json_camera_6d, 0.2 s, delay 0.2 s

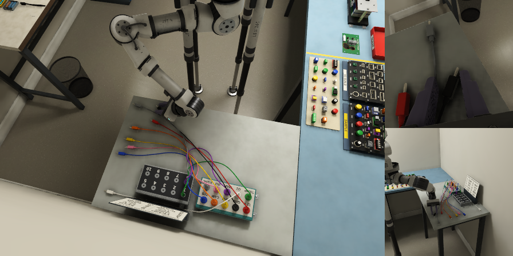R -149 -89 1063, -69 -3 72, 41 -84 35, 29. Base. Camera 952, -5 -40 -92
{"arm": {"position": [-0.149, -0.089, 1.063], "rotation": [-0.594, -0.539, -0.597, 0.409, -0.841, 0.354], "gripper": 0.029}, "base": [0.000, 0.000, 0.000]}

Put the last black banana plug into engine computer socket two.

{"arm": {"position": [-0.150, -0.086, 1.073], "rotation": [-0.598, -0.535, -0.597, 0.404, -0.844, 0.352], "gripper": 0.000}, "base": [0.000, 0.000, 0.000]}
